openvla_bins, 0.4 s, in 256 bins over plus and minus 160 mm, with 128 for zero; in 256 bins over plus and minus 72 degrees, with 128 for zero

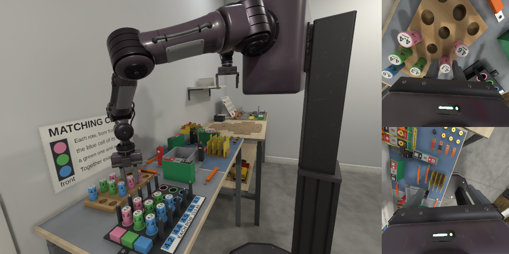R 229 -253 1082, 6 97 22, 100 -5 -4, 110. L -245 217 698, 6 98 21, 96 -11 24, 35. Base. Camera 407, -5 -97 -22

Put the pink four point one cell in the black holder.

128 128 128 128 128 128 255 128 128 128 128 128 128 0 128 128 128
